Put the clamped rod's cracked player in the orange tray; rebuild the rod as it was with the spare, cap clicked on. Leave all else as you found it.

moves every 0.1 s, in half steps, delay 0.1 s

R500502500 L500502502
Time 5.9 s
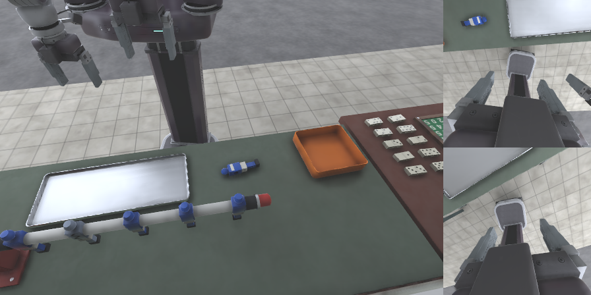C551 R400593387500600501400500509094e397472414 L460568378500600501400500509094e478462423

B501503502
B505511507
B510523513
B515535520
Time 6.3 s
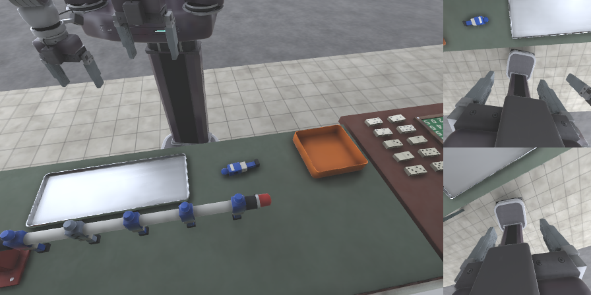C551 R405593384500600501400500507094e402472410 L465568377501600500400501507094e483462421

B519545525
B523553530
B525559533
B525561535
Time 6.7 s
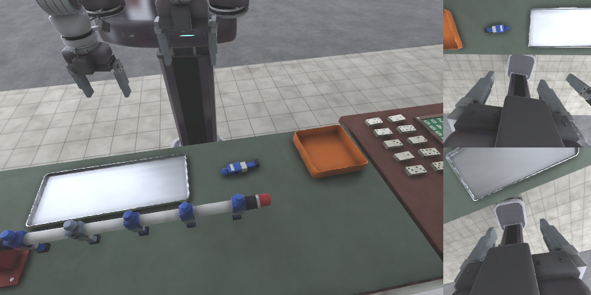C551 R432593370500600501400500499094e427472397 L493568368500600501400500499094e507462414

B525562535
B525560534
L500500502 B523556532
B520548528
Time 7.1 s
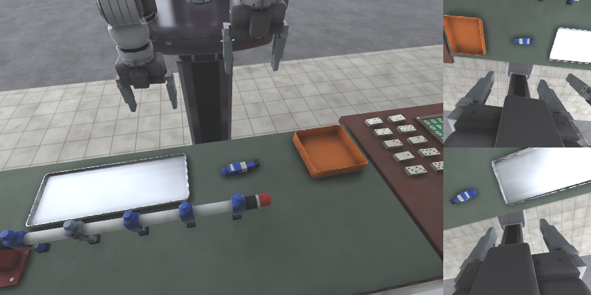C551 R466593357500600501401500489094e457472383 L527568361500600501401500489094e535462409

B517540523
B513530517
B508518511
hold
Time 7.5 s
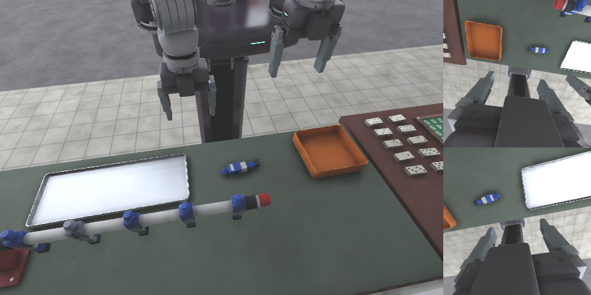C551 R485593352499600501401499484094e474472378 L545568359499600501401500484094e551462407

hold
hold
hold
hold
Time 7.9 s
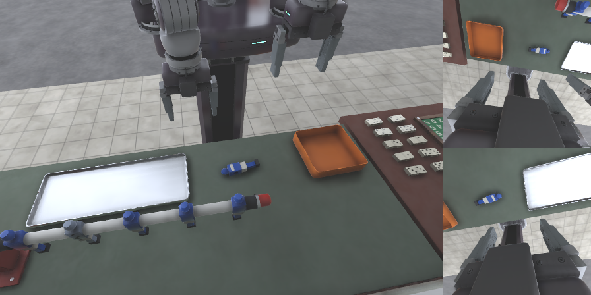C551 R484593352500600501401500484094e474472377 L544568359500600501401500484094e551462407

hold
hold
hold
R504500496500496500460 L512508501500500500462
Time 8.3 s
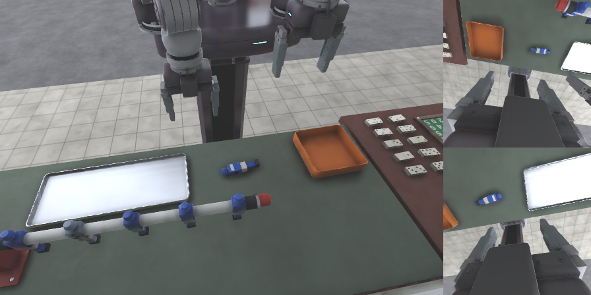C551 R484593352500600501401500484094e474472377 L544568359500600501401500484094e551462407

R511500489500488500460 L528518502
R518498475500478500460 L552530501
R524498468500470500489 L572542503
R529496460500466500500 L584548503
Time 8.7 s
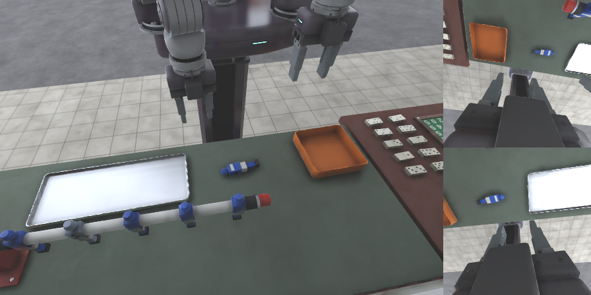C551 R487593348500600501405500470050e476473376 L554574359499600501401499484056e554464403

R531496458500464500500 L588552504498500498500
R531496458498462500500 L588550504
R531494458498462500500 L582546505
R531494458500462500500 L564536504
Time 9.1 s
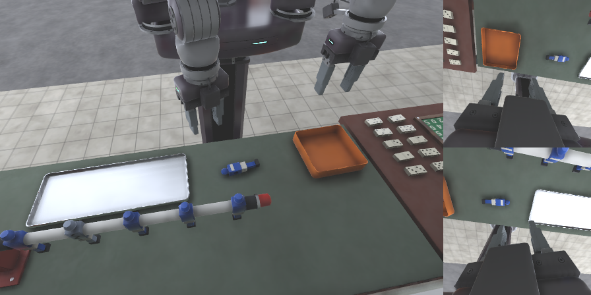C551 R493592340499600501414500449050e478474373 L569582360499600500401499484056e560467398

R531496458500462500500 L542524503
R529496458498462500500 L520512501
R529496460498464498500
R529494460498464498500
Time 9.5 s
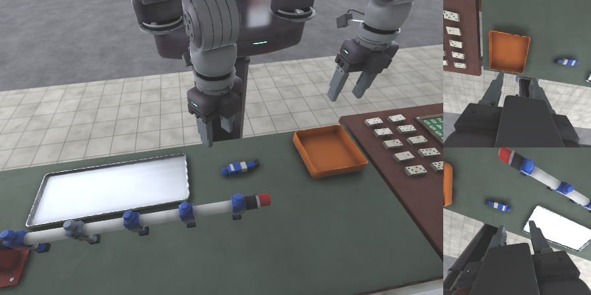C551 R500590331499600501431500427050e481477369 L577587360499600500401499484056e565470394

R531496460500462500500
R531496458500462500500
R531496458498464500500
R529498460498464500500
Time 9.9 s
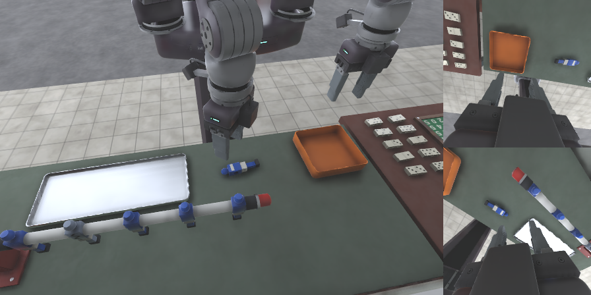C551 R506589322499600501453501411050e484481365 L577586360500600500401500484056e565470394

R527500462498462500500
R525504462498462500500
R524506464498462498500
R524510464500464498500
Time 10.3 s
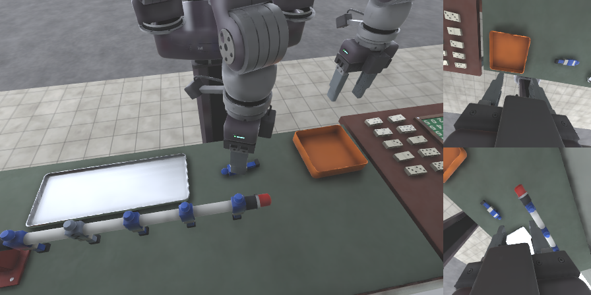C551 R513590313500600500482500402050e488487360 L577586360500600500401500484056e565470394

R525514462500464500500
R523522461498464500500
R520524465498466500500
R514520475498474500500
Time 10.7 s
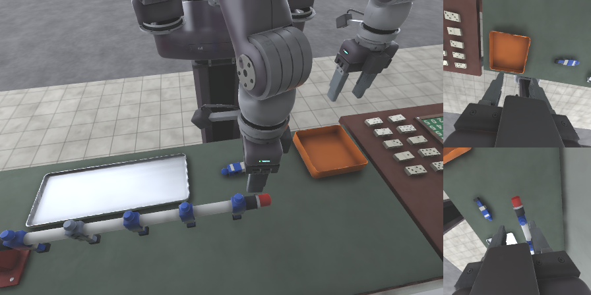C551 R518593305500600501508501400050e491495354 L577586360500600500401500484056e565470394

R509514487498484500500
R504508494
hold
hold
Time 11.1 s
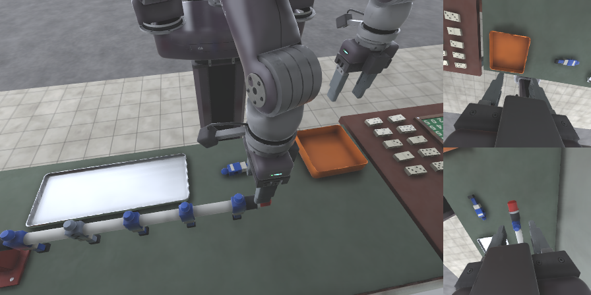C551 R519595303500600500516500401050e492498353 L577586360500600500401500484056e565470394

R498500502
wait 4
L498502502
R498502504
hold
hold
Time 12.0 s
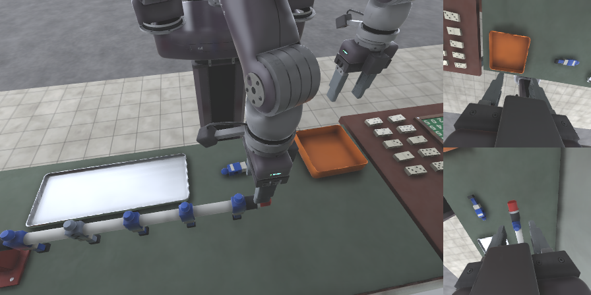C551 R519595303500600500515500401050e492498353 L577587360500600500401500484056e565470394

hold
R506512504500498500494
R516528507
R527552512 L500502502
R535572516500500498496
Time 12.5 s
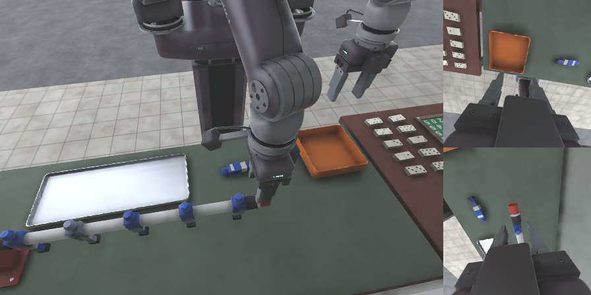C551 R522601304499600500516500401044e494501352 L577587360500600500401500484056e565470394

R529586514
R519586509
R510568505
R504546504
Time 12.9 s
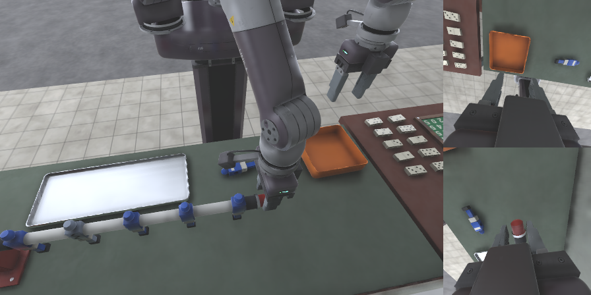C551 R526617306500600501516501401040e499513350 L577587360500600500401500484056e565470394

R500524502
hold
hold
R498500502500500500460
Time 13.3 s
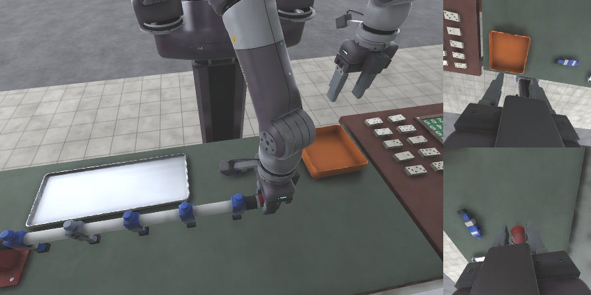C551 R526620306500600500516500401040e499515349 L577587360500600500401500484056e565470394

hold
hold
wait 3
R504500504
R510500505
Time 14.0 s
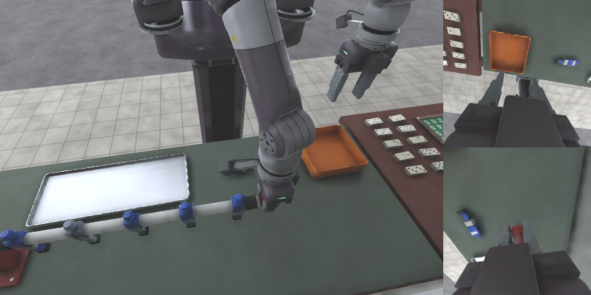C551 R526620306500600500516500401027e499515349 L577587360500600500401500484056e565470394

R516500505
R524500506
R536500506
R540500509
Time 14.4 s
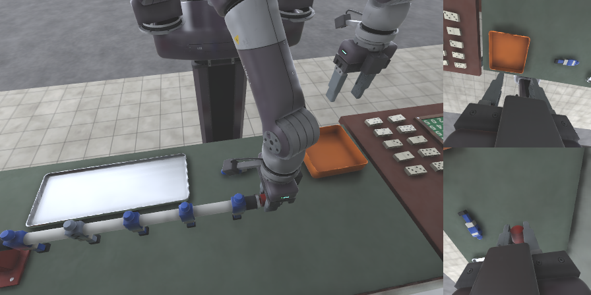C551 R529620307500600501516501401027e502516350 L577587360500600500401500484056e565470394

R539500523
R531502542
R502502566
R467504580
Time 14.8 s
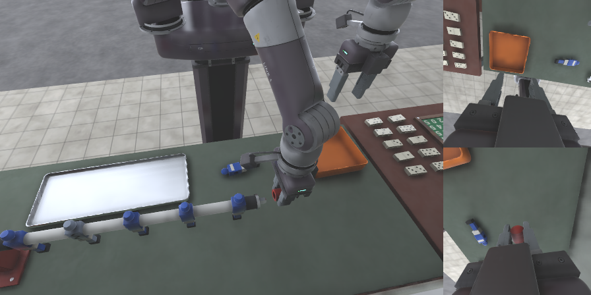C551 R537620313500600500516500401027e506514354 L577587360500600500401500484056e565470394

R427506567
R405510546
R392514527
R391514519500498502500
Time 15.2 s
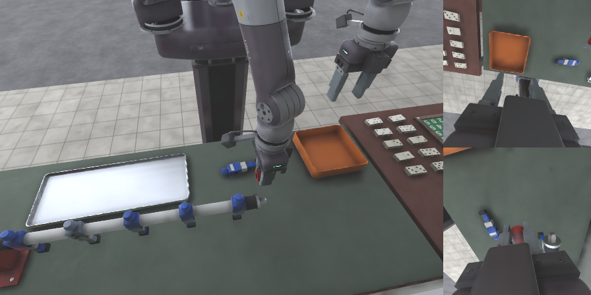C551 R522621325501600500516500401027e498504355 L577587360500600500401500484056e565470394

R389514517
R389514517
R389514517
R389514515
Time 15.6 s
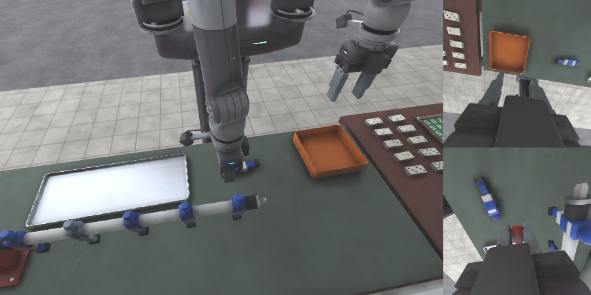C551 R499624328501600500517500401027e486502352 L577587360500600500401500484056e565470394

R387516515
R389520515
R399538513
R415558510500498502500
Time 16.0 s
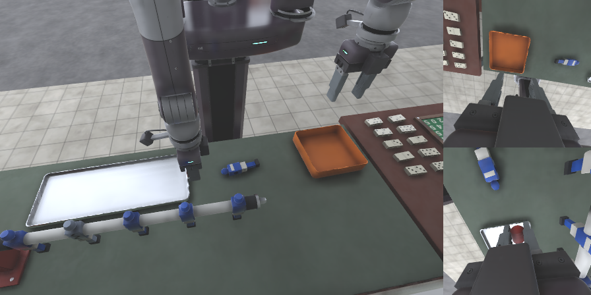C551 R477627331501600500517500401027e471503348 L577587360500600500401500484056e565470394

R442574504
R466578500
R484562499
R494538500
